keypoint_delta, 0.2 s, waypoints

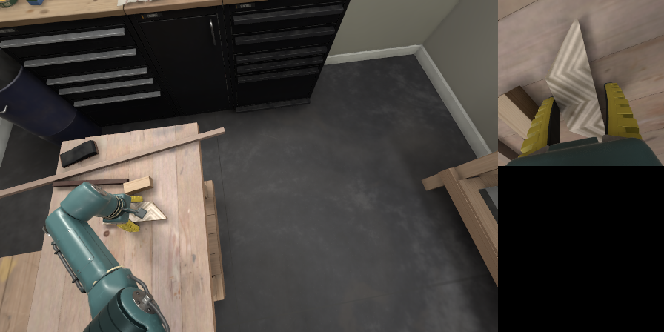R -384 722 103, 0 100 0, 7 0 -100, 74. Base. Camera 728, 0 93 36, 100 0 0

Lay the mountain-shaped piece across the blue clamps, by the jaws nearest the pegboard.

R470499500500501495500501504 B500500500
